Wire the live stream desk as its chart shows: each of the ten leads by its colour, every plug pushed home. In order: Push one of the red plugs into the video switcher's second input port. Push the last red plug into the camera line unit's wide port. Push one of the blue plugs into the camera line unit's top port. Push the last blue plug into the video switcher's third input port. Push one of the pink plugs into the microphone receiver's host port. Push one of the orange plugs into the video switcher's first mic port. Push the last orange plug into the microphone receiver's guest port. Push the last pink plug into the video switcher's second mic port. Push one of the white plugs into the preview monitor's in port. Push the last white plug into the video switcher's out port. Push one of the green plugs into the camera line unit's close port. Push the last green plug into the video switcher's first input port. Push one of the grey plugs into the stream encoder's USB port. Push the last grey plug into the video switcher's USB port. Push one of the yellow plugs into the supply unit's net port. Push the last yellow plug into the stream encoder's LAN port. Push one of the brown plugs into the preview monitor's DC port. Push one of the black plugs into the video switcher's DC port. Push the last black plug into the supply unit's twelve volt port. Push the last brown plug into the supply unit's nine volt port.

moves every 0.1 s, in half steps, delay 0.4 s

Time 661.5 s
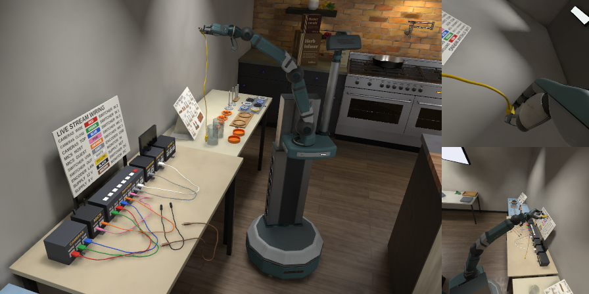C529 R487601748416518551447452430002t516535624i516559625m506545563e617654744

hold
hold
hold
hold
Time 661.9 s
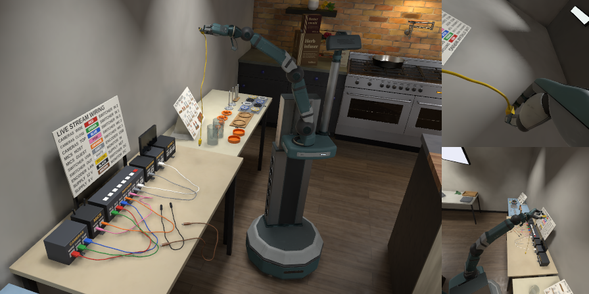C529 R487601748416518551447452430002t516535624i516559625m506545563e617654744

hold
hold
hold
hold
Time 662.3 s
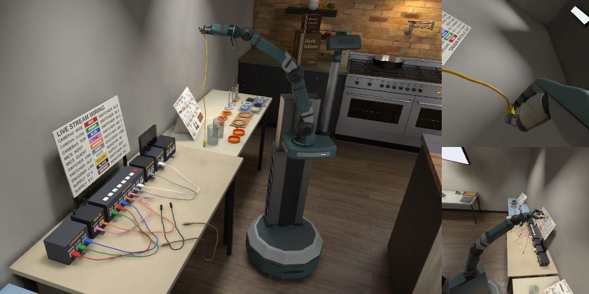C529 R487601748416518551447452430002t516535624i516559625m506545563e617654744

hold
R489514494499500496500
R476532490500498492500
R459554489502498489500
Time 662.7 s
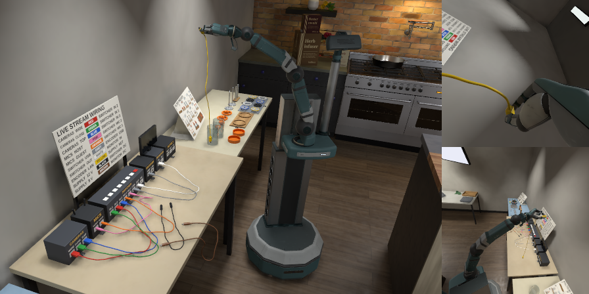C529 R487601748416518551447452430002t516535624i516559625m506545563e617654744

R450568493501498486500
R444574506501502484500
R443574521501504484500
R447576534501506484500
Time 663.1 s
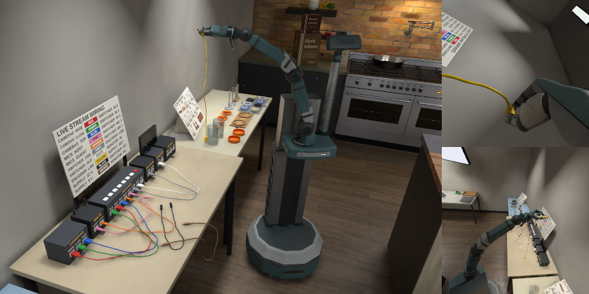C529 R484604747416521551446454430002t516535624i516559625m506545563e616655744

R455574543501506484500
R470572546501508484500
R487572549501508482500
R515570546501508482500
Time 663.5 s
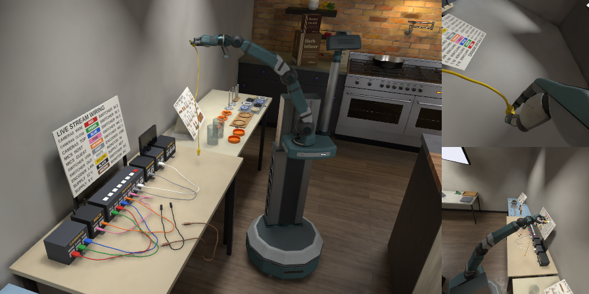C529 R473620749420529552440461430002t516535624i516559625m506545563e608658744

R543566537499506484500
R565562520499504484500
R575562510499502482500
R576562502501502482500
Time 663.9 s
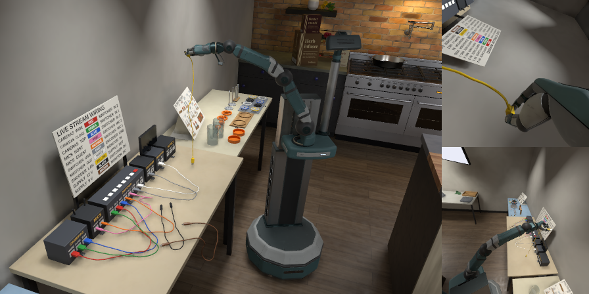C529 R466636758427539556432470433002t515535624i516559625m506545563e603661746

R575562496501500482500
R573564490498500480500
R568566485498498480500
R564570482499498482500
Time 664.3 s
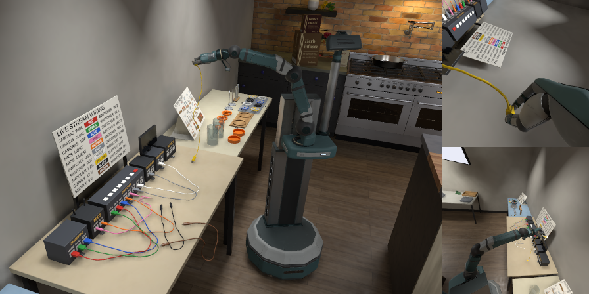C529 R478651763434547559427478435002t515535624i516559625m506545563e618654746

R561572478499496482500
R558574473501494482500
R555574467501494482500
R550576464499492482500
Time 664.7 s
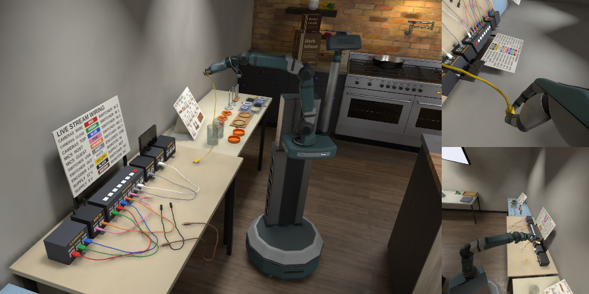C529 R494665761440555558425488435002t515535624i516559625m506545563e633651745

R548576461499492484500
R546576455499490486500
R542574452500488488500
R535576447500486490500
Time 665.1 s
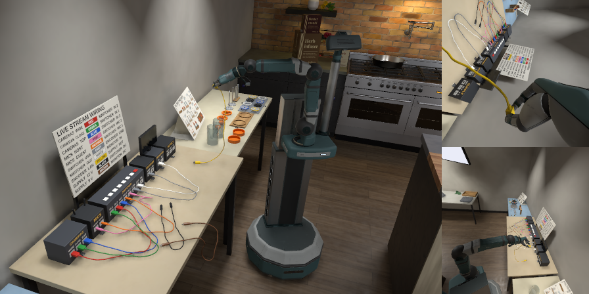C529 R508682756445562556427497432002t515535624i516559625m506545563e644650744

R528578442501486494500
R521578437499484496500
R516576434500484498500
R508576433500484500500
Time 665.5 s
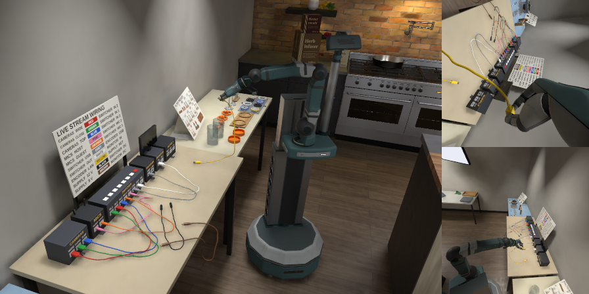C529 R518698747448567552432504427002t515535624i516559625m506545563e651650745

R498578433500484500500
R488578435500486500500
R478578439500486500500
R467576443500488500500
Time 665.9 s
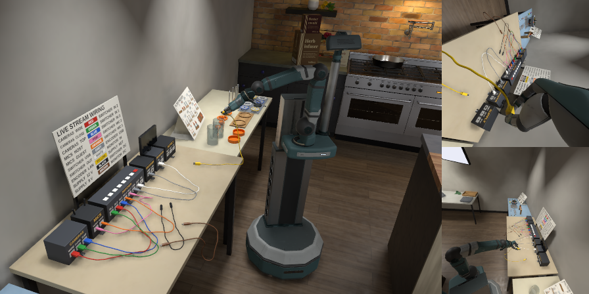C529 R522715734444568547441507420002t515535624i516559625m506545563e651650745

R458578449500490500500
R451578456
R446576463500496500500
R442576470
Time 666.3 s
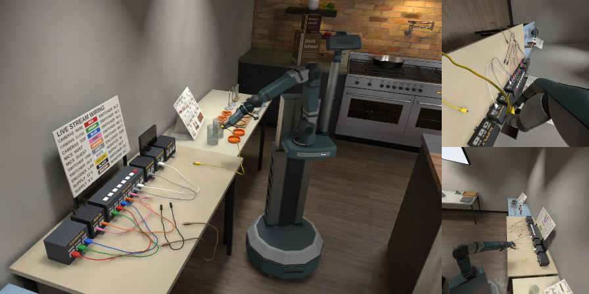C529 R520732721439568541450507414002t515535624i516559625m506545563e640650743

R439576477500498502500
R438576483
R435576488500500502500
R434576494500502502500
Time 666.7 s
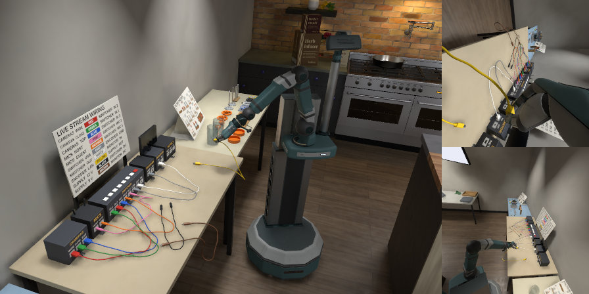C529 R509749712438568539454508412002t515535624i516559625m506545563e620654738

R435576500
R434574506500504502500
R435574512500504502500
R438574518501504504500
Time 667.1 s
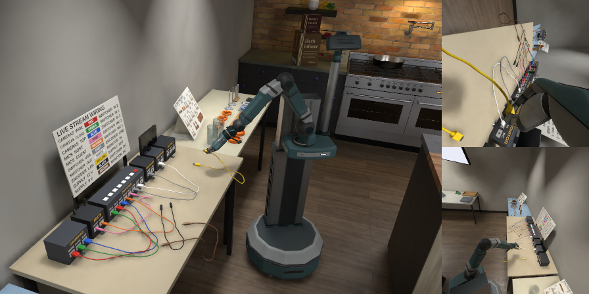C529 R496766709437568539454508412002t515535624i516559625m506545563e600663732

R444572519501504504500
R452568517500504502500
R460562516498504502500
R472548511
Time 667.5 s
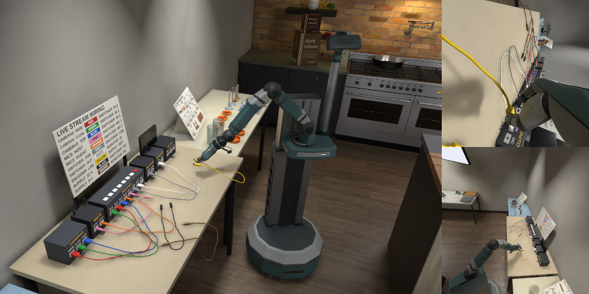C529 R482782710438567541452509413002t515535624i516559625m506545563e584677729

R481534508500502500500
R491516504
R496504501
hold
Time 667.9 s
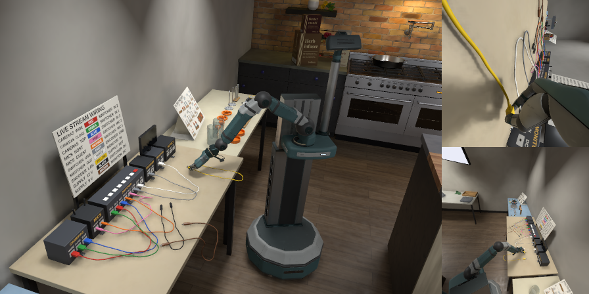C529 R472797713438566543449508414002t515535624i516559625m506545563e573690729

hold
Rt502514495i502487495
Rt501500500i500499500
Rt500498500i500502500
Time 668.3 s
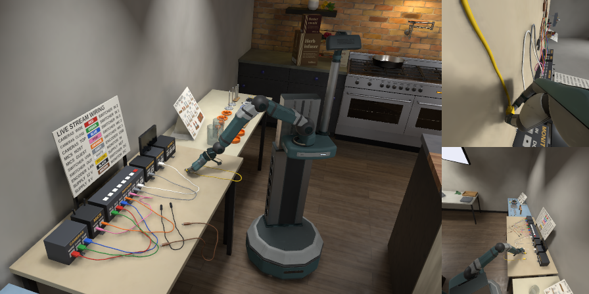C529 R469802714439566543448508415002t515535624i516559625m506545563e570695729

Rt500496500i500504500
Rt500489500i500510500m500500502
Rt500486500i500514500m500498506
Rt500490500i500509500m500499505
Rm500498508
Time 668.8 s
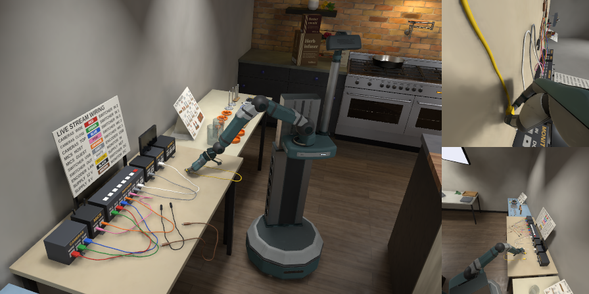C529 R469802714439566543448508415005t516533624i516561626m506545563e570695729

Rm500500506
Rm500500505
Rt500501500
Rm500500501
